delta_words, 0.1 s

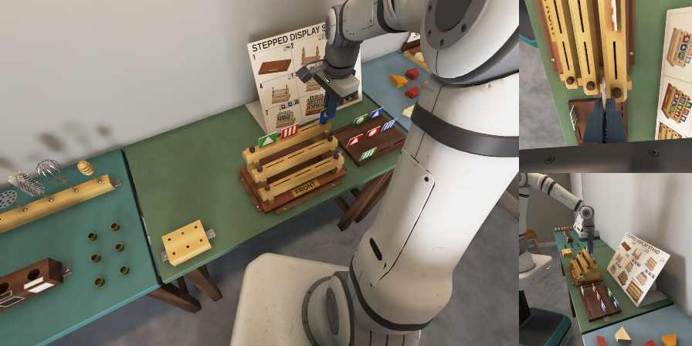R 187 470 515, 8 100 4, -46 0 89, 1. Camera 673, 0 83 55, 100 0 0

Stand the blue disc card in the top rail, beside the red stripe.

R left 36 down 6 near 2 tipaway 0 close 1
